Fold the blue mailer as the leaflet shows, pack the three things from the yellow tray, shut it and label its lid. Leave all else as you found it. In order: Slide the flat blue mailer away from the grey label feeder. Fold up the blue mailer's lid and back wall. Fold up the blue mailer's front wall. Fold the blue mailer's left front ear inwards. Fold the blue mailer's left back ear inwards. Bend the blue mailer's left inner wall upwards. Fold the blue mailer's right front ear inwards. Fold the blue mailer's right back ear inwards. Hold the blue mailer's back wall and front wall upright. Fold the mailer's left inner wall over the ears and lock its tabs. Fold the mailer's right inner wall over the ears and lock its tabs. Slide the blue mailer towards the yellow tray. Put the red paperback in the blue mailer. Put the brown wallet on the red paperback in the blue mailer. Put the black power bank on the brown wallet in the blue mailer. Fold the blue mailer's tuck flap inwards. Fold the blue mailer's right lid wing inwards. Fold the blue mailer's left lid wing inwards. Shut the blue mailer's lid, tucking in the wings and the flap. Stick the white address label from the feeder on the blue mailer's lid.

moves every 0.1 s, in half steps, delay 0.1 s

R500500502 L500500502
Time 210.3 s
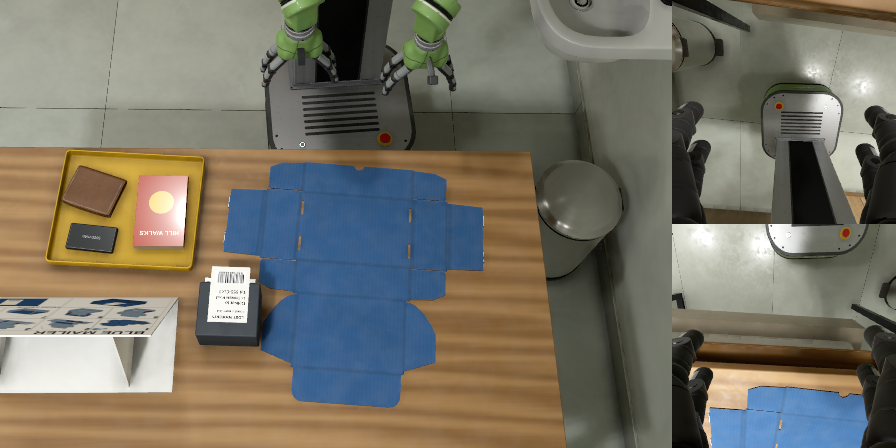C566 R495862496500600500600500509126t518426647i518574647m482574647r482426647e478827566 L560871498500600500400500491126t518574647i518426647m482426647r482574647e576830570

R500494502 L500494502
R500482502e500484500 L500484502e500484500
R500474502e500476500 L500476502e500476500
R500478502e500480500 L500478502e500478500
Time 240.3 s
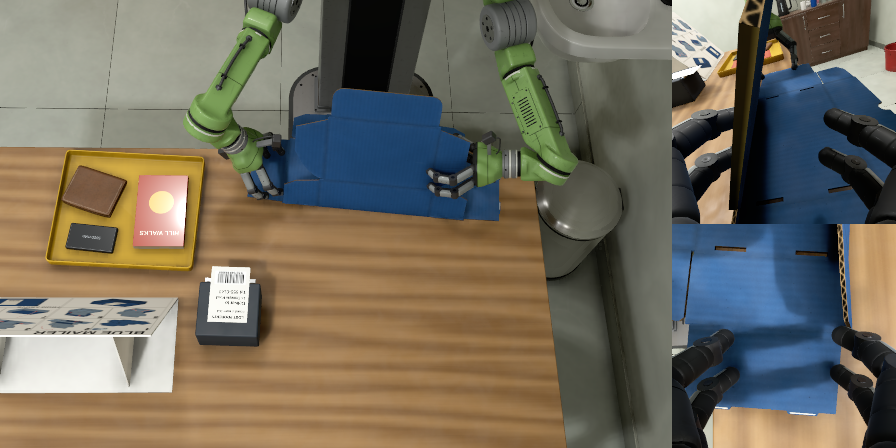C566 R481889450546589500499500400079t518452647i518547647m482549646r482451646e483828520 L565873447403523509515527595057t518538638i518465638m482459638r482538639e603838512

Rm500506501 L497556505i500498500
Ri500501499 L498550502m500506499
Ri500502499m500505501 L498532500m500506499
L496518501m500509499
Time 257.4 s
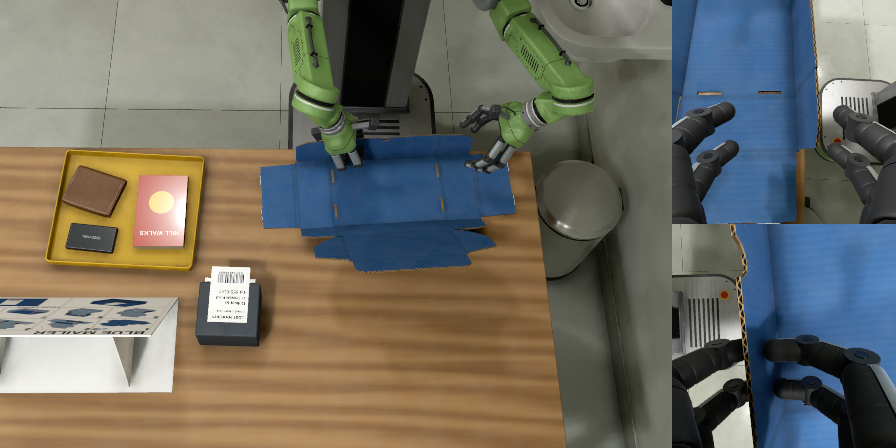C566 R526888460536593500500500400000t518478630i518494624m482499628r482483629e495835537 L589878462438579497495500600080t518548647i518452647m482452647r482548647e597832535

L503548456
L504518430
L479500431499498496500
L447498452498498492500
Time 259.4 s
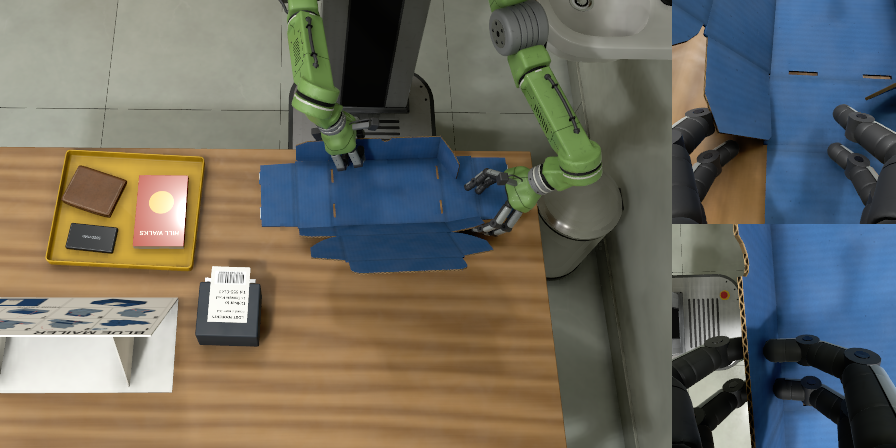C566 R526888460536593500500500400000t519478630i518494624m482499628r482483629e495835537 L591888432437578495493500600081t519547647i518451647m482452647r482548646e606832508

L466498570501500496500t500501500
L442498543503502493500i500503500
L422498518502502491500
L413498504502502491500i500503500
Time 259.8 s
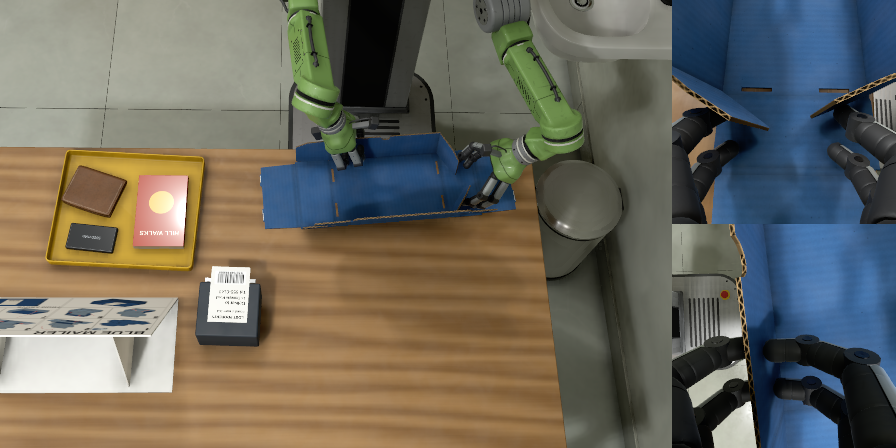C566 R526888461536593500500500400000t519478630i518494624m482499628r482483629e495834537 L585888446441580495492501600082t519548647i518450646m482452647r482548646e600836523

L410498498501502487500i500503500
L413496496501500485500i500502500
L440496498500500490500
L475496499499500496500
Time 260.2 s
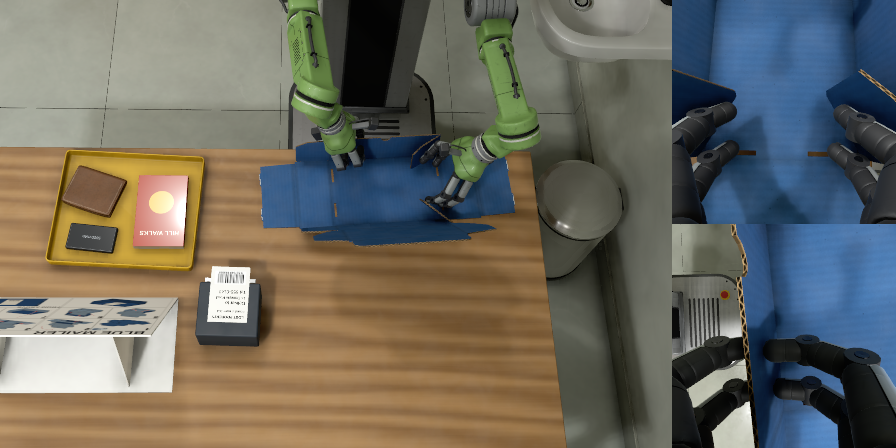C566 R526888460536593500500500400000t519478630i518494624m482499628r482483629e495834537 L566888446449586496493500600079t519548647i518454646m482452647r482548646e594836525

Li500499500
L502498502
Li500498500
hold
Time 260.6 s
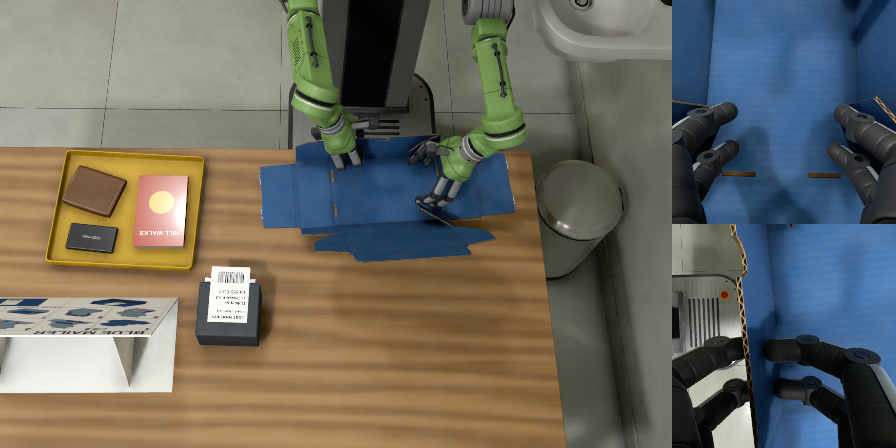C566 R526888461536593500500500400000t519478630i518494624m482499628r482483629e495834537 L563888445450587496493500600078t519548647i518454646m482452647r482548646e593836525

Lt499500500i500497500
Li500497501
L517498503t500496500i500505497m500504500r500495499
L561492508t500491493i500511489m500510492r500489491
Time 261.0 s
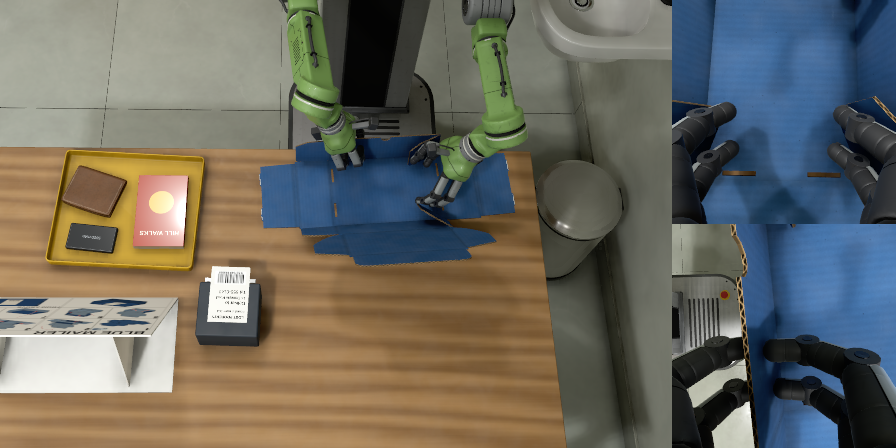C566 R526888461536593500500500400000t519478630i518494624m482499628r482483629e495834537 L563887445450587496493500600079t518548647i518453646m482452647r482548646e593836525

L598488510498502500500t500489489i500512487m500512489r500487487
L611486512496506499500t500489486i500510488m500512486r500488487
L606486511489520498500t500492490i500504493m500504493r500497493e524498489
Rm501486489 L588486510475548497500i500503497m500503495r500497497
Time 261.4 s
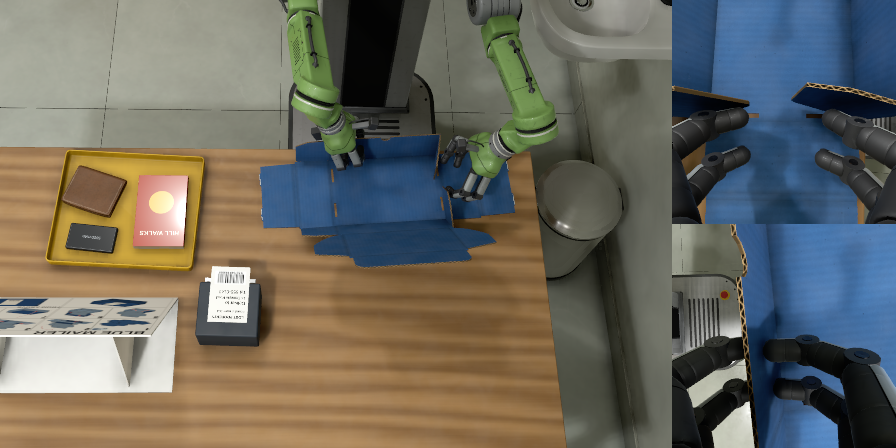C566 R526888461536593500500500400000t519478630i518494624m482499628r482483629e495834537 L581885447450586495494502600052t518535636i518467634m482466636r482533634e597834525

L569486508462570496500t500497502i500502500m500502500
L552486505456578495500t500497506i500512496m500513495r500487495
R498498500500500498500m501486489 L544488505454580495500t501504503i500501500m500501499r500499499
R496490501500500492500m501486489 L540488504454578495500t501501496m500498499
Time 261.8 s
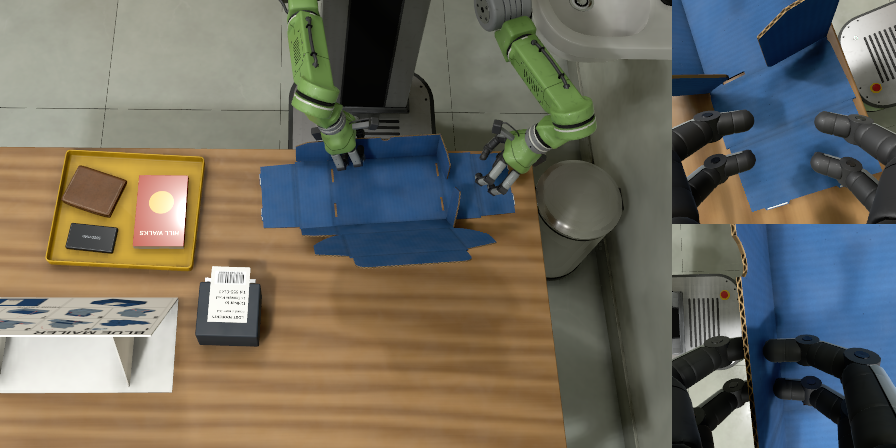C566 R526888461536593500500500400000t519478630i518494624m482499628r482483629e495835537 L597883448450586496538526589041t518529634i518472630m482472631r482528630e601835523

R494484501501500487500t499505499m501486489 L540488504454578495500t500500495
R492482502501500487500i501489491m501486489 L540492504454578495500
R494484501501500487500i501489489m501486489r501521486 L536508505459572498500
R496490501i501489489m501486489r501521486 L527542503466558503500i500499500
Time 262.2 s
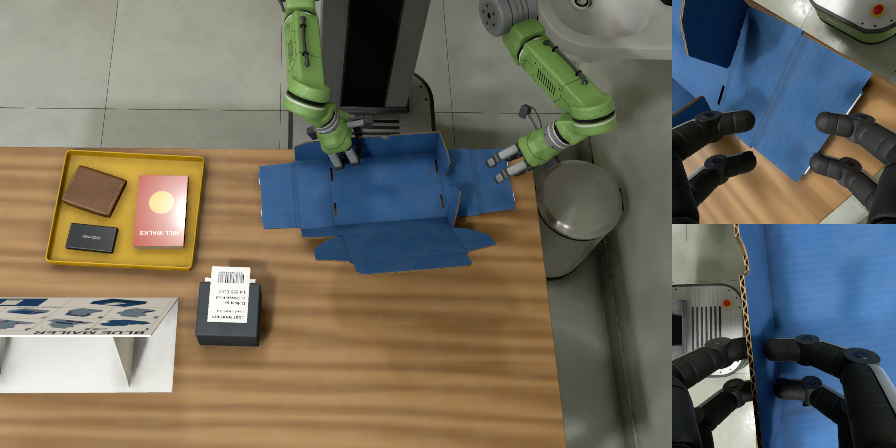C566 R525885460543590500500500400000t518478631i518494625m482499628r482483629e494834537 L606881449450586496578548541043t518530631i518471631m482470630r482529630e604836521

Ri501489489r501521487 L502556502477538507500
R500500502i501489489m501486490r501521487 L454534497489518504500
Ri501489489m501486490r501521487 L424496497497504495500
Rm501487490r501520487 L433458500500500482500
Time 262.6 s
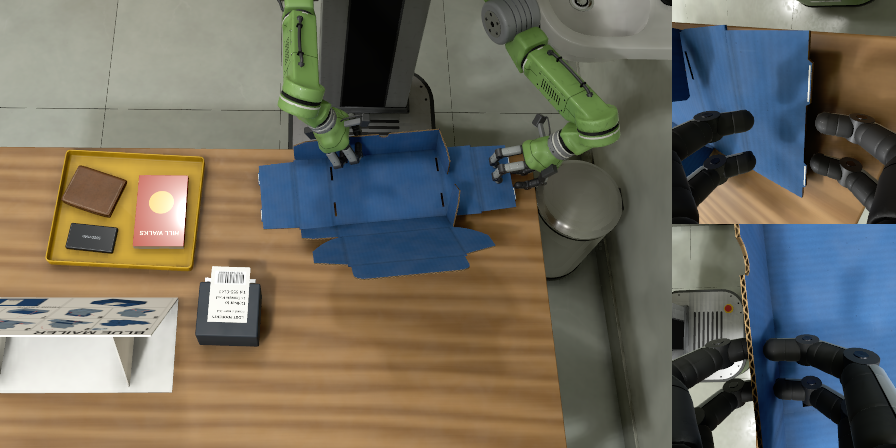C566 R525884460545589500500500400000t518478631i518494625m482499628r482483629e494834537 L605889449445584497583555506044t518530631i518470631m482470630r482530630e605841520

R499502504500500500500i501489489m501487490r501521487e500498498 L447432501501498473500e473490508
R503510504499500506500m501487490e502504500 L449420498502498471500
R507516503499500513500i501489490m501487490r501521487 L438422497503500475500r500498500
R508516500499500515500i501489491m501487490r501521487 L425428495502500479500
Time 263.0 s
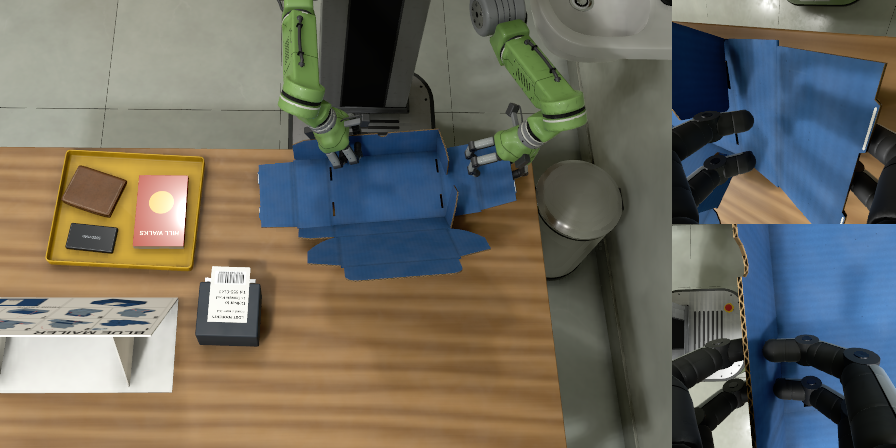C566 R525885461545589501500501400000t518478631i518494624m482499628r482483629e494834537 L594879448458591496591542506044t518530631i518470631m482470630r482531631e599839523

R506514501499500513500r501521487 L417438495501500487500
Ri501490492m501486489r501521487 L411450494
Rm501486489r501521487 L411466496
R498500502500498502500r501521487 L417482495500500500500
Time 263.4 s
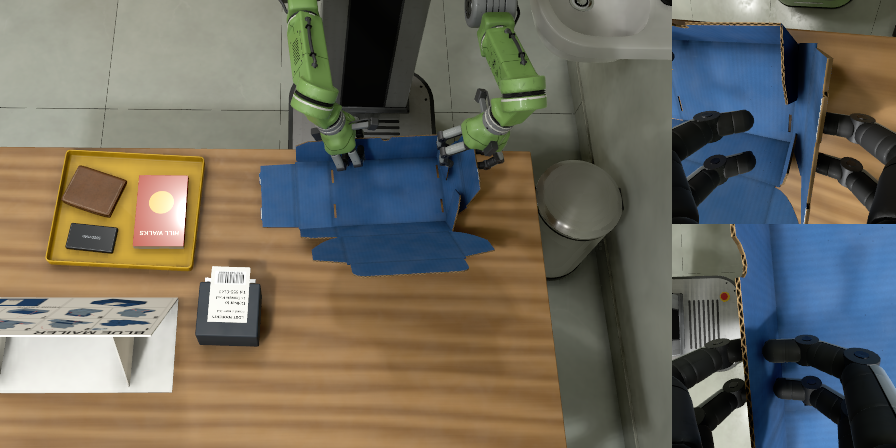C566 R526888460537593500500500400000t518478631i518494624m482499628r482483629e495835537 L576864447471596497595529507045t518530631i518470631m482470630r482530631e593832521

R500500502 L434492497
L465498499t501499499
Rt500505498
Lr500501500
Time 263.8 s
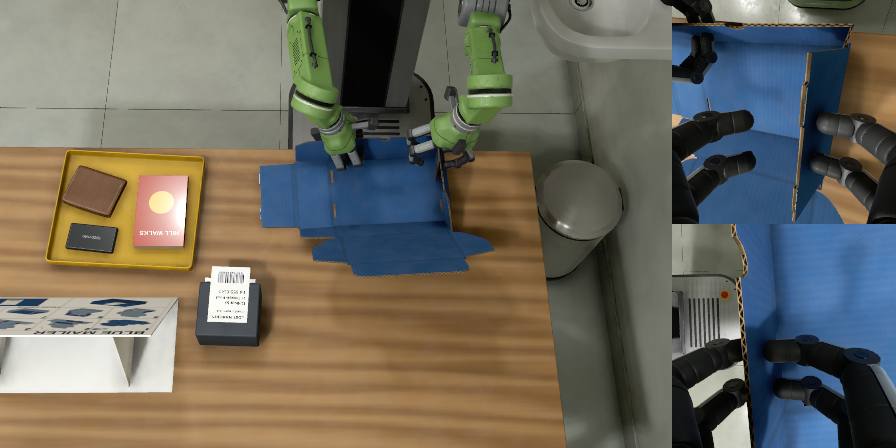C566 R526888460536593500501500400000t518478631i518494624m482499628r482483629e495835537 L562862446472596498596528507045t518531631i518470631m482470630r482530631e589830519

hold
hold
L531498502t499498500i500502500m500501500r500498500
L559496500500502500500t499499500i500505500m500505500r500495500
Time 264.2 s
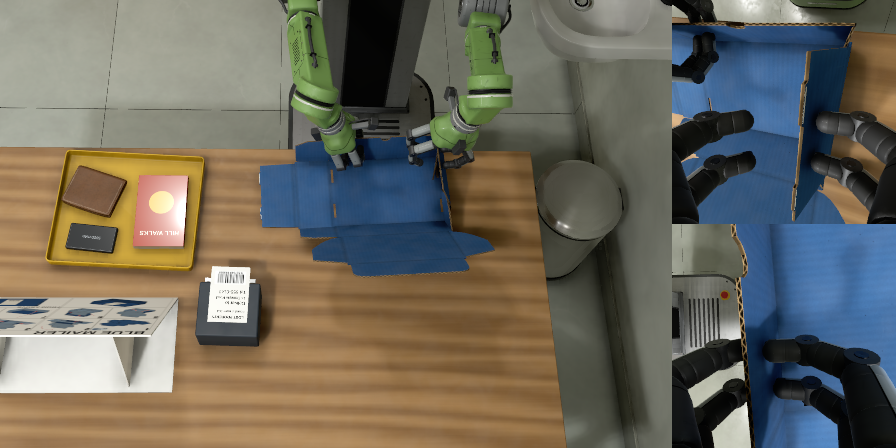C566 R526888460536593500501500400000t518478631i518494624m482499628r482483629e495835537 L562862446471596497595529507045t519530630i518470631m482470630r482530631e589830519

L572496501
L568492504t500497500i500504499m500503499r500496499
L550464506500500490500t500491497i500511495m500510495r500489495
L528442506504494481500t500487495i500518491m500517492r500482491
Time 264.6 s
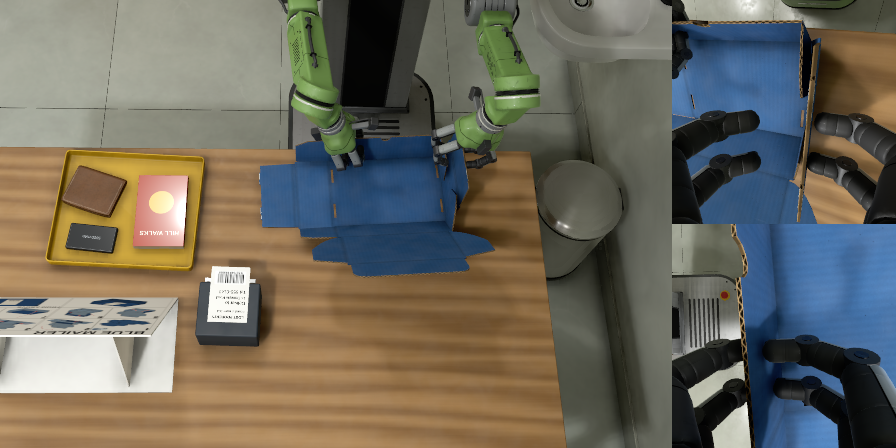C566 R526888460536593500501500400000t518478631i518494624m482499628r482483629e495835537 L574862446471596498595529506039t518529630i518474631m482474630r482527631e593829519

Ri500490493 L499464516519464484500t500488495m500516493r500483492
L477500529534430489500t500504503i500491504m500493504r500508504
L471518537539414492500m500487507
L471520537539412492500i500487506r500513506e493474506
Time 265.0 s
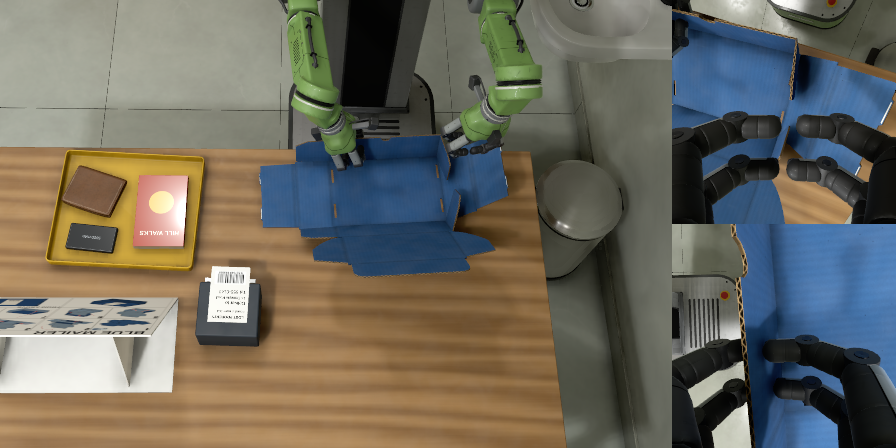C566 R526888460536593500501500400000t518478631i518494624m482499628r482483629e495835537 L579855448480598503595519526010t518516625i518490623m482489623r482510623e592818520

L467524539535410493500e494498509
Rr500521486 L462530543533408491500e494512520
L458540552528406488500e495522534
Re500502498 L452548553523410485500e494532542
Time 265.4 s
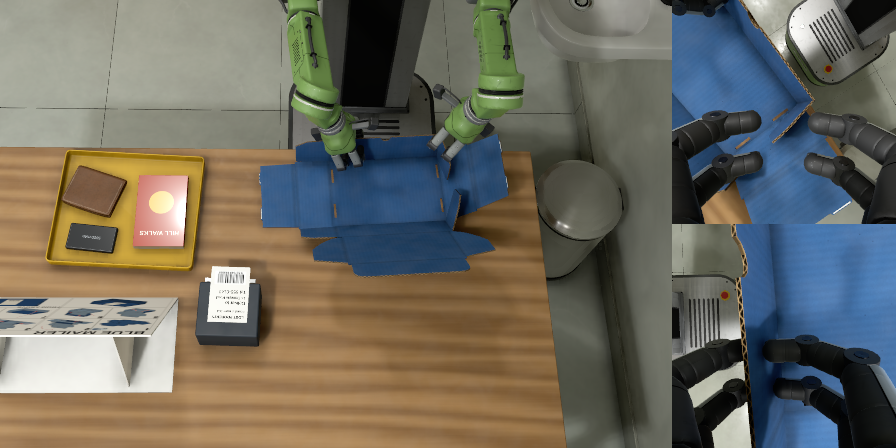C566 R526888460536593500501500400000t518478631i518494624m482499628r482483629e495835537 L571861458479596518550495586034t518525630i518475630m482476630r482524630e591816522

L454566544518428486500
L461580531512448491500
L477574515505472497500
L493562504
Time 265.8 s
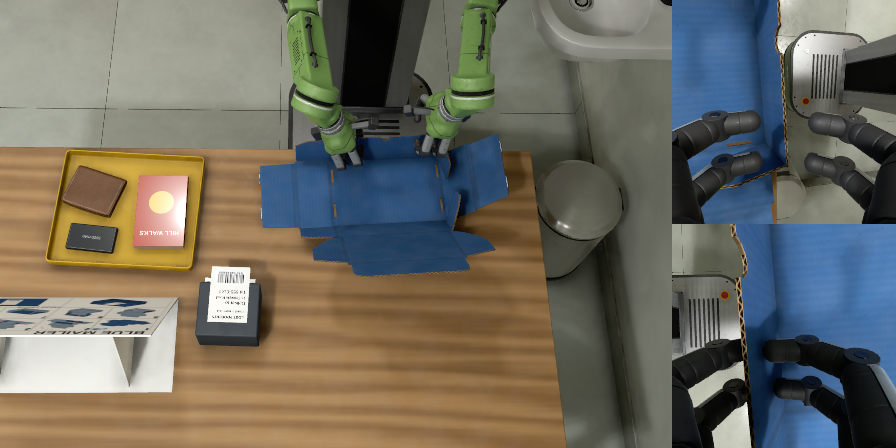C566 R526888461536593500501500400000t518478631i518494624m482499628r482483629e495835537 L561874467478596519498480598034t518525630i518475630m482475630r482525630e590824530

L500552492
L501546487
L500526490
hold
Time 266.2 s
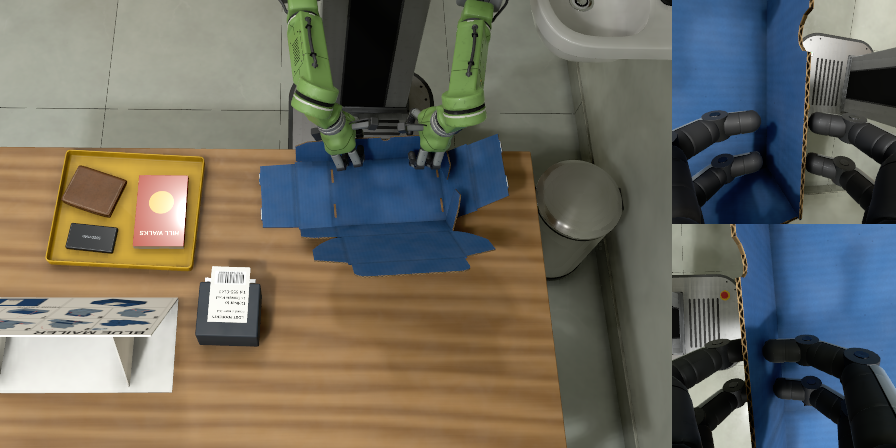C566 R526888460536593500501500400000t518478631i518494624m482499628r482483629e495835537 L560886466478596519494479598034t518525630i518475630m482475630r482525630e589829529

Rt501505497 L500500502
hold
Lt500496500i500502500m500503500r500498500
Ri500491493 Lt500494500i500505500m500505500r500495500
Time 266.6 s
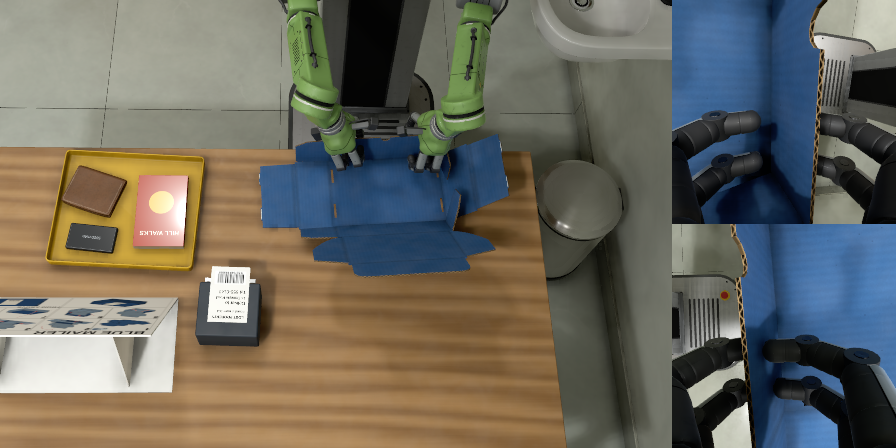C566 R526888460536593500501500400000t519478630i518494624m482499628r482483629e495835537 L560888466478596519494479598034t518525630i518475630m482475630r482525630e589830529

hold
Ri500491494 Li500505500m500505500r500495500
Lt500498500i500505500m500505500r500495500
Li500505500m500505500r500495500
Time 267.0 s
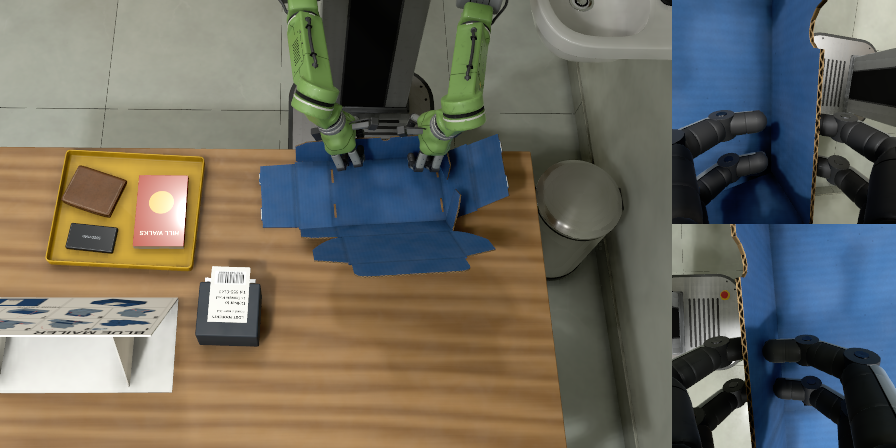C566 R526888460536593500501500400000t519477630i518494624m482499628r482483629e495835537 L560888465478596519494479598024t518519630i518480630m482480630r482520630e589830529

Lt500497500i500505500m500505500r500495500
Lt500497500i500505500m500505500r500495500
Lt500496500i500505500m500505500r500495500
Lt500496500i500505500m500505500r500495500
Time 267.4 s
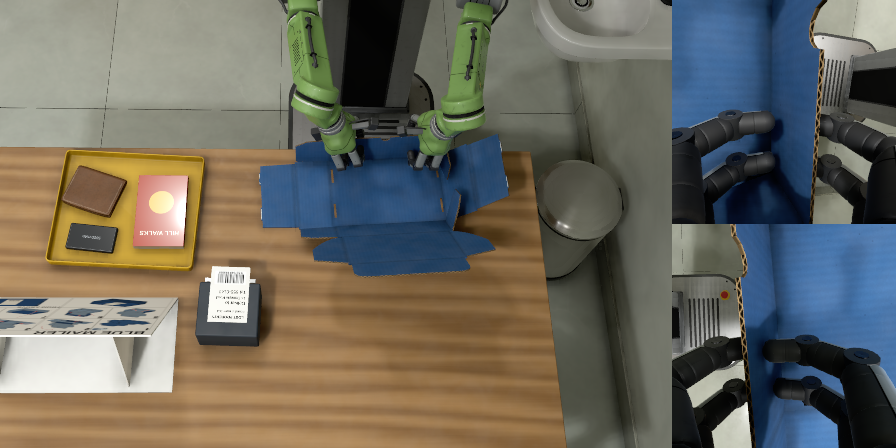C566 R526888460536593500501500400000t519477630i518494624m482499628r482483629e495835537 L560888466478596519494479598015t518517630i518485630m482486630r482515630e589830529

Lt500501500i500505500m500505500r500495500
Li500505500m500505500r500501500
Li500505500m500501500
Rr501521486 Lt500496498i500503498m500504497r500495497
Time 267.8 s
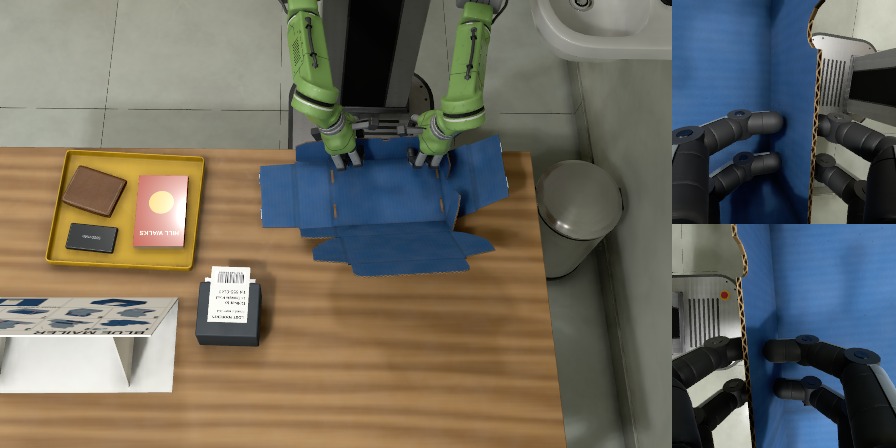C566 R526888460536593500501500400000t519478630i518494624m482499628r482483629e495835537 L560888466478596519494480598008t518516631i518492630m482491631r482511631e589830529

Ri501491494r501521486 L500500502t500490495i500509493m500511492r500486492
Ri501491494r501521486 Lt500486492i500515488m500519487r500479487
Rm501487489r501521486 Lt500486491i500517487m500521484r500478485
Rt499505499i501490494m501487489r501521486 Lt500488492m500521485r500479486
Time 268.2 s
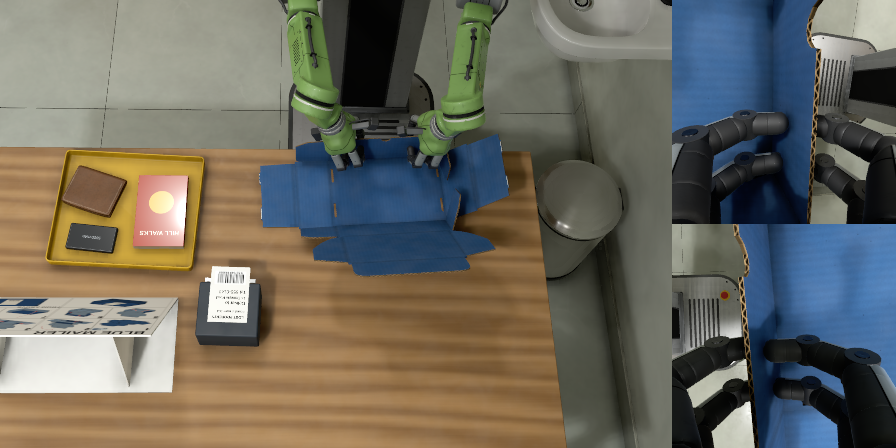C566 R526888460536593500500500400000t519478630i518495624m482498629r482483629e495835537 L560888465478596519494480598001t518512629i518495628m482492630r482509630e589830529

Rt499504499i501489493m501487489r501521486 Lt500489493
Ri501489493m501487489r501521486
Ri501489493m501487489
Rt500502499i501491495m501490492r501517490
Rt500501499i500497498m500496497r500506497
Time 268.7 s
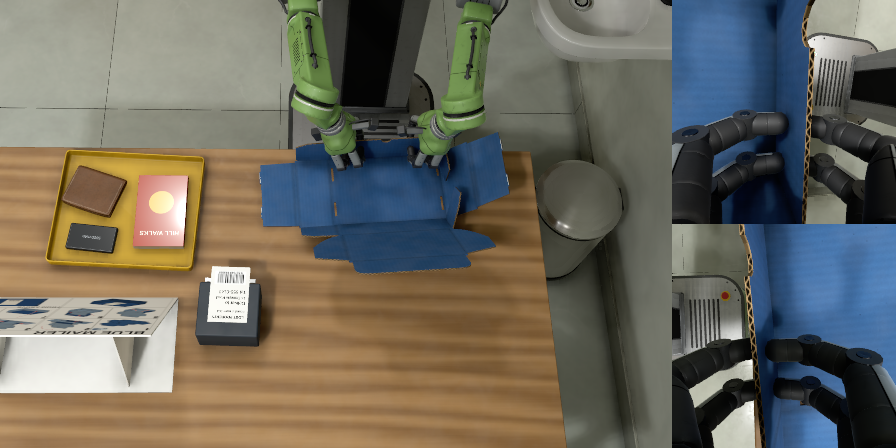C566 R526888460536593500500500400000t518479630i518495624m482498629r482483629e495835537 L560888465478596518494480598000t518511629i518495628m482493630r482509630e590830530

Rt500499500i500500501m500501500r500500501
Ri500501500r500499500
Rt500498500i500501500m500503500r500498500
Rt500497500i500502500m500503500r500498500
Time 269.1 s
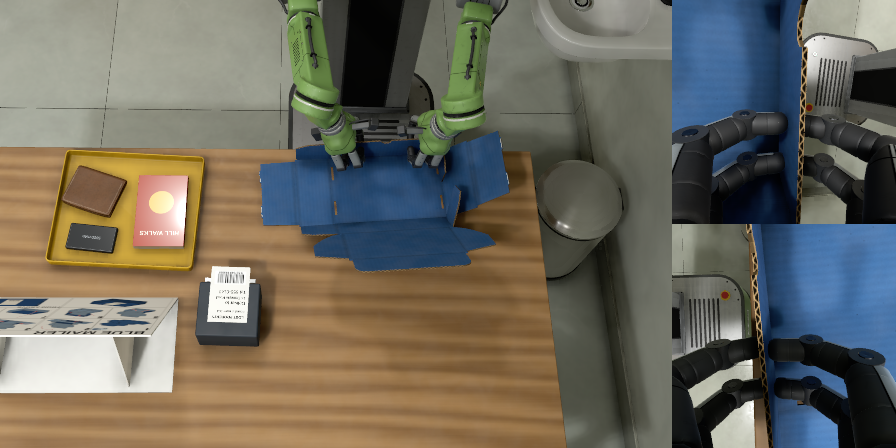C566 R526888460536593500500500400002t518478630i518497625m482499629r482482630e495835537 L560888465478596518494480598000t518510628i518495628m482494630r482509629e590830530

Rt500495500i500508501m500508500r500494500
Rt500492500i500523504m500519502r500489501
Rt500490503i500528505m500525502r500485507
Rt500489508i500529508m500527506r500485512 Lt501490495i500518487
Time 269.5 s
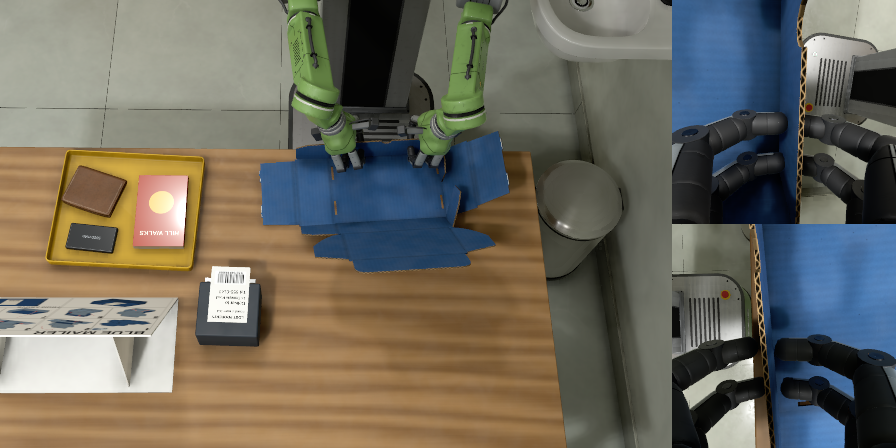C566 R526888461536593500501500400012t518474630i518502625m482505629r482478630e495835537 L560888465478596518494480598000t518510628i518495628m482494630r482509629e590830530

Rt500486515i500522512m500522511r500482514
Rt501483512i500521515m500517513r500487508
Ri500515512m500516511r500487505
Rt500496502i500509506m500510506r500493502
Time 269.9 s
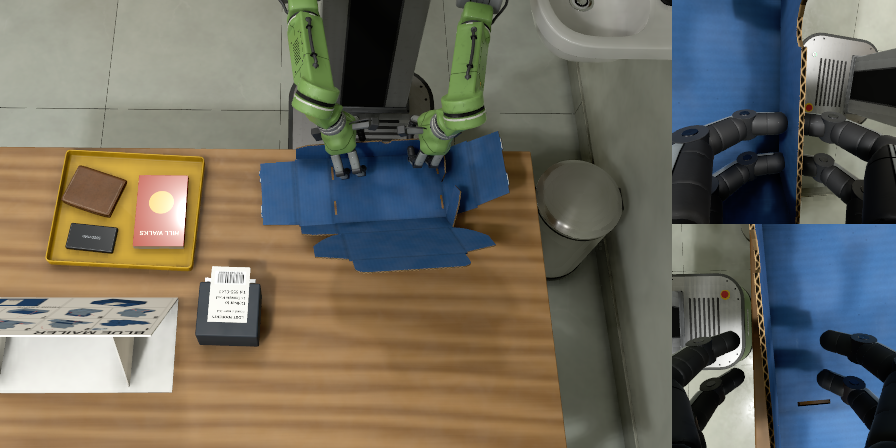C566 R526888460536593500501500400068t518454645i518539641m482538641r482454645e495835537 L560888465478596518494480598000t519510629i518495629m482494630r482509629e590830530

Rt500502500r500498501
Rt500503500r500503500
Rr500504500
hold
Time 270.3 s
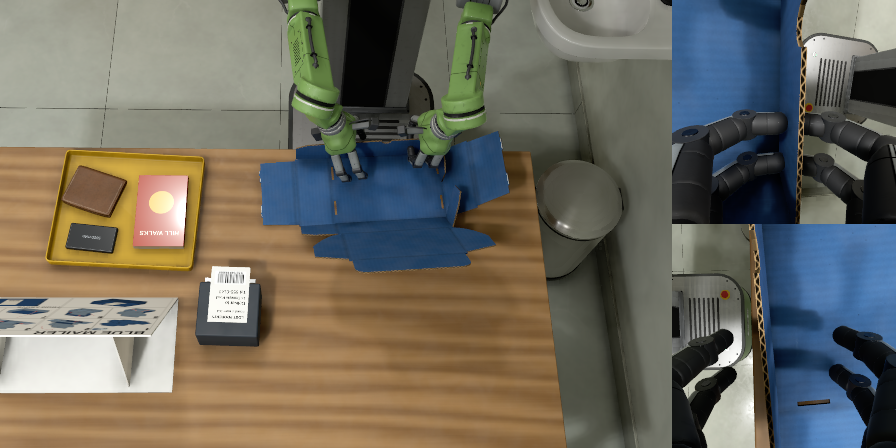C566 R526888460536593500501500400080t518452646i518548647m482548647r482449647e495835537 L560888465477596518494480598000t519510629i518495629m482494630r482509629e590830530

hold
hold
hold
Lt500491495i500518486m500520483
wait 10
R494498501502500500500
R469496498509498496500
R442494494518494490500
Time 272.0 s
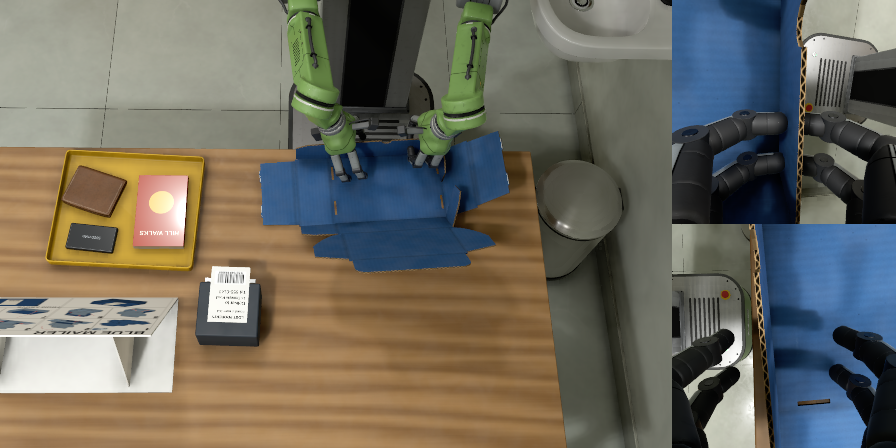C566 R526888460536593501501500400080t518452646i518548647m482548647r482451647e495835537 L560888465477596518494480598000t519510629i518495628m482494630r482509629e590830530

R427494493519492486500
R425494491515494485500
R427500491505498483500
R427506491496500478500
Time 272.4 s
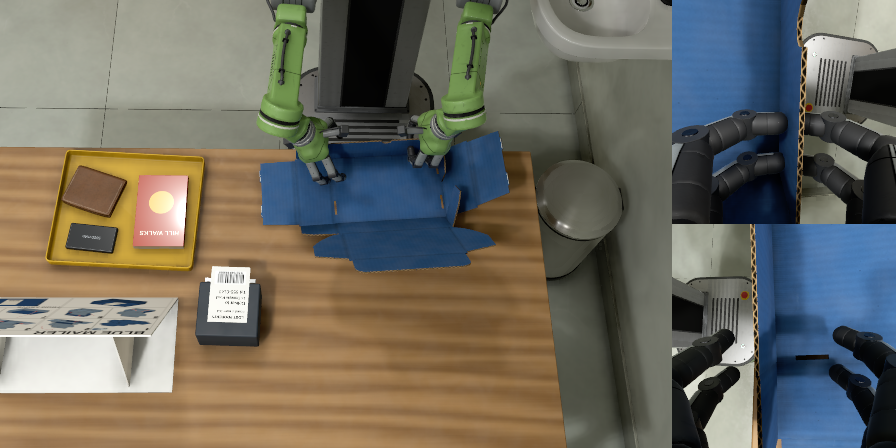C566 R512887459545588514506512401080t518452646i518548647m482548647r482452647e492831527 L560888465477596518494480598000t519510629i518495628m482494630r482509629e590830530

R427510491491502475500
R432510488489502478500
R460508465491502486500
R491506445493500495500m500501500 Lt499491496
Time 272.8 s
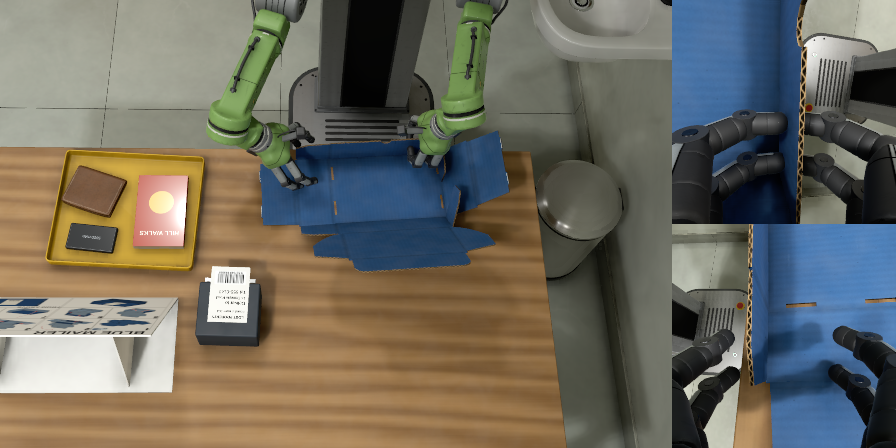C566 R497888456560580508507505400080t518452646i518548647m482547647r482452647e486831523 L560888466477596518494480598000t519510629i518495629m482494630r482509629e590830530

R513504436495500503500
R529502443495502505500m500505500
R548500465497502505500m500506500
R567498488497500507500
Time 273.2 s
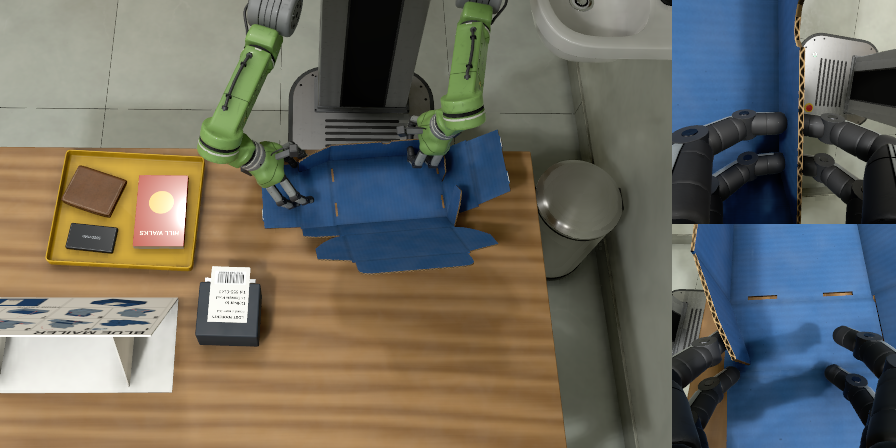C566 R497888444561579505507501400081t518451646i518548647m482545646r482452647e483831514 L560888465478596518493480598000t518510629i518495629m482494630r482509630e590830530

R575498499498500509500m500503500
R564498501500502508500m500501500
R497498496500502502500m500499500
R426500489499502494500
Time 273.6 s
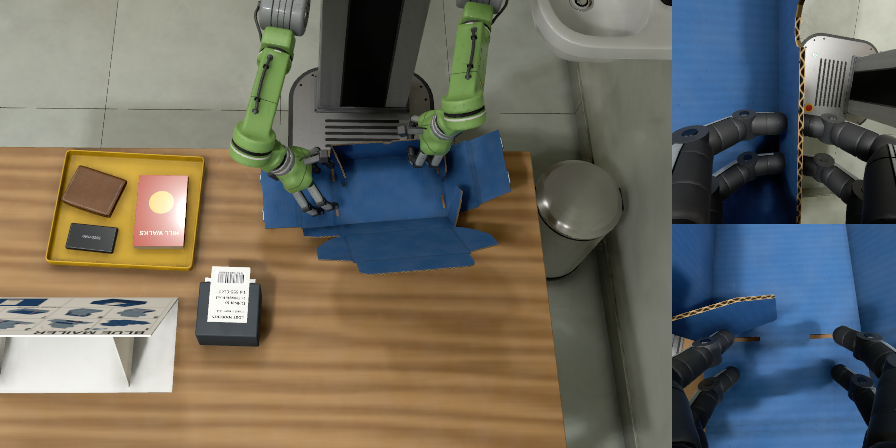C566 R511888442556582504507500400080t518452646i518548647m482550646r482452647e489832515 L560888465477596518493480598000t518510629i518495629m482494630r482509630e590830530

R388502484500500490500
R386502481500500490500m500499500
R402502459500500492500
R425502436501500494500
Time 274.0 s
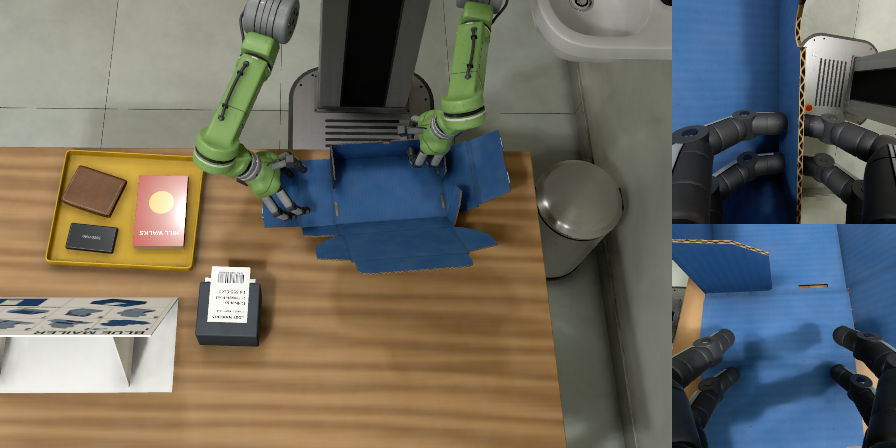C566 R491888438562579504507500400079t518452646i518548647m482549646r482451647e480828507 L560888465477596518494480598000t518510629i518495629m482494630r482509630e590830530

R472502414r500502500
R520500408498500500500
R569498441r500506501
R593498487r500507501
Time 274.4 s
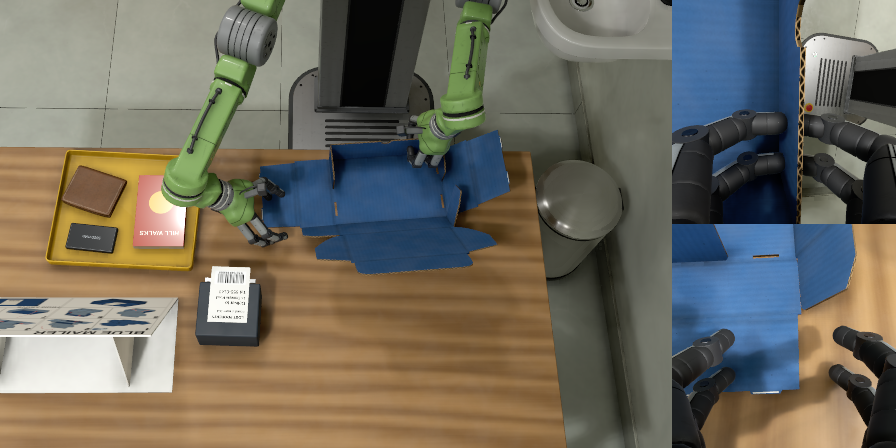C566 R484889422565576506507502400079t518452646i518548647m482548646r482447646e471819487 L560888465478596518494480598000t518510629i518495629m482494630r482509630e590830530

R569500539496502503500r500503501e546552564
R530500574496502503500r500502500e531560590
R507500591496502503500
R506500587498500502500
